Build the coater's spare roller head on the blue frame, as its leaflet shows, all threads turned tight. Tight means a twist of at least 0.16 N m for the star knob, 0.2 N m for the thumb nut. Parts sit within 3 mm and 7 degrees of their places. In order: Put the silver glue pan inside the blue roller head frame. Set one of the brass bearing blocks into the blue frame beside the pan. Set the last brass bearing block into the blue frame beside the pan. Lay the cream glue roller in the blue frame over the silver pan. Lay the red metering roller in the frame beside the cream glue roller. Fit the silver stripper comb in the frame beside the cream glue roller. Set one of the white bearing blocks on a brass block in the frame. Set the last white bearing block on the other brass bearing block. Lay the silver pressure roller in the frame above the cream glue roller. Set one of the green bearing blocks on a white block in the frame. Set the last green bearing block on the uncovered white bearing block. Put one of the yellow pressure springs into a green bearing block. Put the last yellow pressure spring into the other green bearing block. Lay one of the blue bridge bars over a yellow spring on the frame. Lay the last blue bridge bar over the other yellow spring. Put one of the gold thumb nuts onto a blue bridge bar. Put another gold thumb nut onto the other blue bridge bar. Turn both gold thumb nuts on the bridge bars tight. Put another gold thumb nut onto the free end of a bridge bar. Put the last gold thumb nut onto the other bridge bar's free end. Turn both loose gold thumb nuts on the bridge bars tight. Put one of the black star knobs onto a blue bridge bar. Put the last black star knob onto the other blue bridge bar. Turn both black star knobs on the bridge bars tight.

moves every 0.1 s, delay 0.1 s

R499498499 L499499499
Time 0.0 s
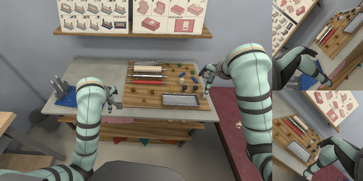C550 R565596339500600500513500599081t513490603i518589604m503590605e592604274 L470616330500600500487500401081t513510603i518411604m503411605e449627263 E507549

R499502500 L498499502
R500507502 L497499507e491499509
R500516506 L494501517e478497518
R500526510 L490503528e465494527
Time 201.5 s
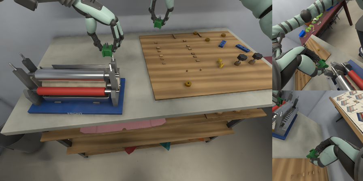C551 R516550366500600500414500550020t513522604i517554605m504555604e569530295 L477550325500600500400500500020t512478604i517446605m504446605e400529285 E500534

L501507499
L501512499
L501516500500501500500
L501515499
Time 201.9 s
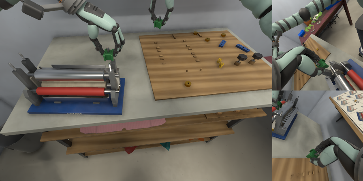C551 R516550366500600500414500550020t513522604i517554605m504555604e569530295 L478555325500600500400500500020t512478604i517446605m504446605e399531285 E500534

L501510499
L501504499
hold
hold
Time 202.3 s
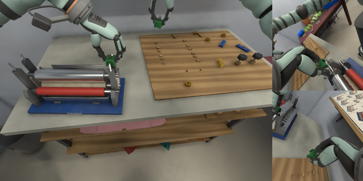C551 R516550366500600500414500550020t513522604i517554605m504555604e569530294 L478559325500600500400500501020t512478604i517446605m504446605e399534286 E500534

hold
hold
L499498499
hold
hold
L500499499
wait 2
L501501498t503480494i500512496
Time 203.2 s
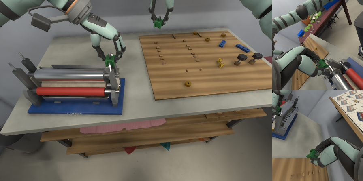C551 R516550366500600500414500550020t513522604i517554605m504555604e569530295 L478559325500600500400500501020t512478604i517446605m504446605e398534285 E500534

L502504497
L501509498
L500513498
L500518499
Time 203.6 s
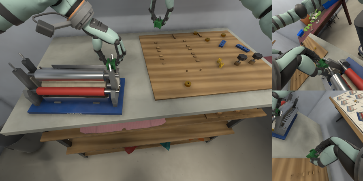C551 R516550366500600500414500550020t513522604i517554605m504555604e569530295 L478562325500600500400500501020t513478604i518446605m504446605e398535286 E500534

L500520499
L500516498
L501510498
Rt501520494m500495499 L501505498
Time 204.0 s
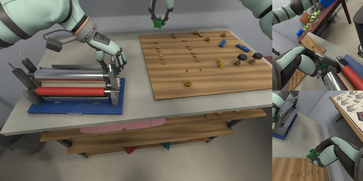C551 R516550366500600500414500550020t513522604i517554605m504555604e569530294 L478570325500600500400500501020t513478604i518446605m504446605e397540285 E500534

hold
hold
Lt502485496i499509497m500505498
Lt501495499i500503499m500502499
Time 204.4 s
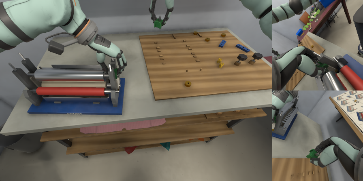C551 R516550366500600500414500550020t512522604i517554605m504555605e569530294 L478571325500600500400500501020t513478604i518446605m504446605e397541285 E500534

Lt500501500i500499500m500499500
Lt500501500i500499500m500499500
Lt500502500i500498500m500498500
Lt500502500i500498500m500498500
Lt500504500i500494500m500495500
Li500495500
Lt501504500
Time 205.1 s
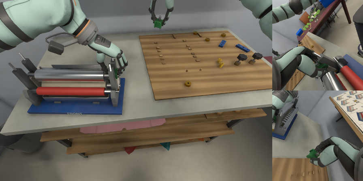C551 R516550366500600500414500550020t512522604i517554605m504555605e569530295 L478571325500600500400500501026t512481604i518442605m503442605e397541286 E500534

hold
L500498499
L500496499
L500492499
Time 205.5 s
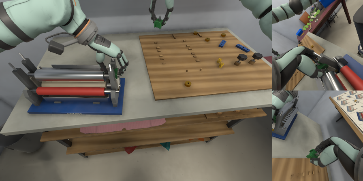C551 R516550366500600500414500550020t512522604i517554605m504555605e569530294 L478571325500600500400500501033t513484604i518439605m503439605e397541286 E500534

L500485499t500499500
L500478499t499498500
L499470499500498500500
L497466498500495500500
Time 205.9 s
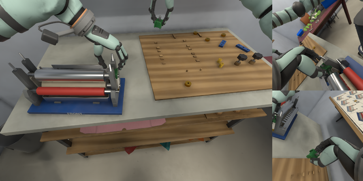C551 R516550366500600500414500550020t512522604i517554605m504555605e569530294 L478564325500600500400500501032t513484604i518439605m503439605e398538286 E500534

L490470498500489500500t500499500
L483478498500481500500
L474487497500471500500e476482476
L468494496500463500500e471484469
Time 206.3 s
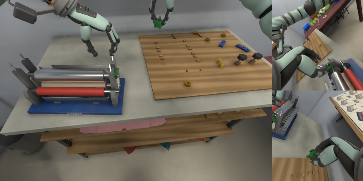C551 R516550366500600500414500550020t512522604i517554605m504555605e569530294 L472553324500600500403500478031t513483604i518439605m503439605e394530281 E500534

L465497495500459500500
Rt503520493m500494497 L464498496500459500500
L464498497500459500500
L466498496499459501500
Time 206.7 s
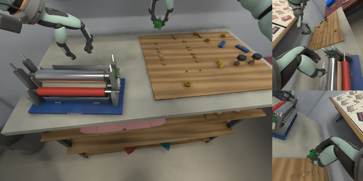C551 R516550366500600500414500550020t512522604i517554605m504555605e569531295 L456553324500600500434501425031t513483604i518439605m503439605e382524267 E500534

L469498496499462501500
L473498497500468500500
L481498498500477500500
L490498498500486501500
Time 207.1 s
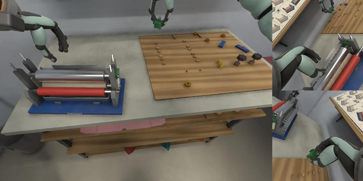C551 R516550366500600500414500550020t513522604i517554605m504555604e569531295 L443553323501600500481500402031t513483604i518439605m503439605e377520258 E500534

L496498498500494501500
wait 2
L501498499500500500500
hold
L501499499 B499501503
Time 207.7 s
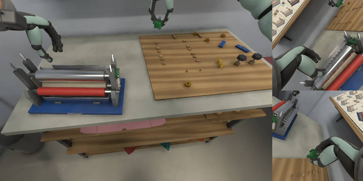C551 R516550366500600500414500550020t513522604i517554605m504555604e569530295 L441552322500600500490500401031t513483604i518439605m503439605e377520257 E500534

B496505513
B492509528
B488514542
B485518553
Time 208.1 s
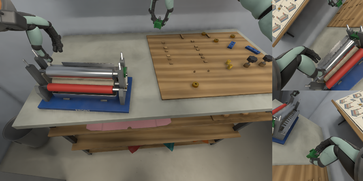C551 R516551366500600500413500550020t513522604i517554605m504555604e570530293 L441552322499600500490500401031t513483604i518439605m503439605e378519259 E500534

B482520561
B480522568
B479523571
B479523571
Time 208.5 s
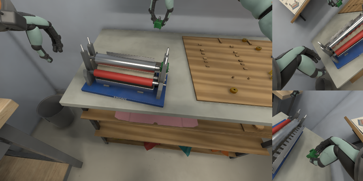C551 R516550366500600500414500550020t513522604i517554605m504555604e573530293 L441553322500600500490500401031t513483604i518439605m503439605e380520261 E500534

B480522568
B482520562
B485517553
B488513541
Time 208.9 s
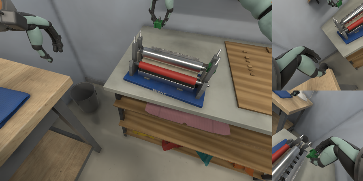C551 R517550366500600500414500550020t513522604i517554605m504555604e573530294 L441553322500600500490500401031t513483604i518439605m503439605e380520261 E500534

B492509528
B497505514
hold
hold
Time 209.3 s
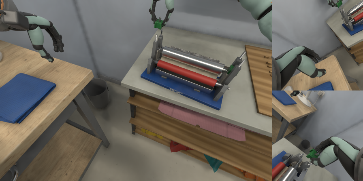C551 R517550367500600500414500550020t513522604i517554605m504555604e570531295 L442553323500600500490500401031t513483604i518439605m503439605e378520259 E500534

hold
hold
hold
hold
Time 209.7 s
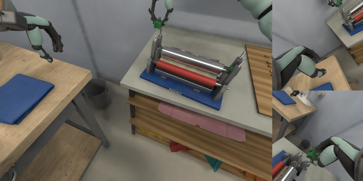C551 R516550366500600500414500550020t513522604i517554605m504555604e569530295 L441553322500600500490500401031t513483604i518439605m503439605e377520257 E500534

hold
R502503498
R502507497
R502513496500501500500
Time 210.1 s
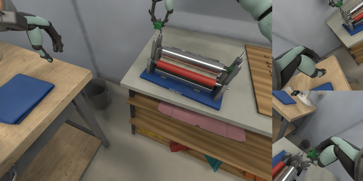C551 R517552366500600500414500550020t513522604i517554605m504555604e569531295 L441553322500600500490500401031t513483604i518439605m503439605e377520257 E500534

R502517496
R503514497500501500500
R502510498
hold
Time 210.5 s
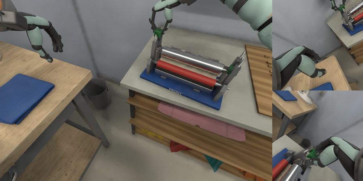C551 R517558365500600500414500552020t513522604i517554605m504555604e573535295 L441553322500600500490500401031t513483604i518439605m503439605e377520257 E500534

R500500498
hold
R501499498
hold
R501499499498501502500
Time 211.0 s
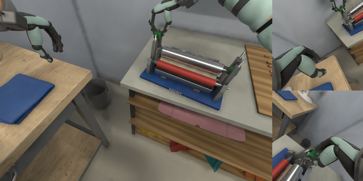C551 R517559365500600500414500552020t513522604i517554605m504555604e574536295 L441553322500600500490500401031t513483604i518439605m503439605e377520257 E500534

R501501499497502503500
R500507498498501502500
R500512498
R501518498
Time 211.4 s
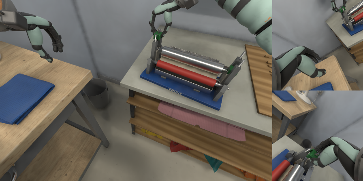C551 R517561365498600497415499553020t513522604i517554605m504555604e574537295 L441553322500600500490500401031t513483604i518439605m503439605e377520257 E500534

R501522498
R500518498t501520494m500495499
R501512499
R501505498
